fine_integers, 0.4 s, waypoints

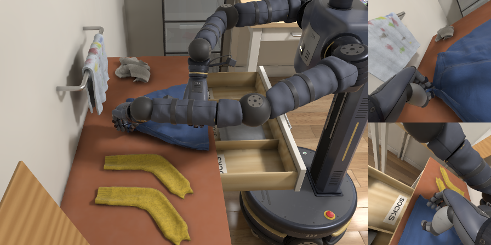R 505 218 829, -1 -6 -100, 13 99 -6, 39, tips 15 20 124, 21 74 125, 4 74 125, -12 75 121, -28 77 109. L 744 194 777, 11 -17 -98, -54 81 -21, 0, tips 15 -38 123, 21 -50 125, 4 -47 125, -13 -47 122, -28 -49 110. Base. Camera 573 1121 1550, -1 -77 -63, -100 1 0
50523,21755,82900,-2010,-31228,944,3946,1503,1986,12412,2062,7413,12522,403,7450,12528,-1243,7465,12113,-2754,7710,10932,74416,19394,77747,-8877,29372,-3060,0,1517,-3766,12315,2145,-4967,12546,352,-4661,12536,-1280,-4672,12172,-2805,-4879,10966,0,0,0

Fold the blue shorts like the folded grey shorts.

50326,26230,80878,-1379,-31304,1194,3965,1514,1954,12416,2064,7407,12524,401,7444,12531,-1246,7453,12113,-2795,7754,10962,74594,21016,77577,-8878,29369,-3035,0,2059,-7458,10249,1738,-2521,11196,574,-3586,11880,-1279,-4740,12170,-2795,-4876,10966,0,0,-3
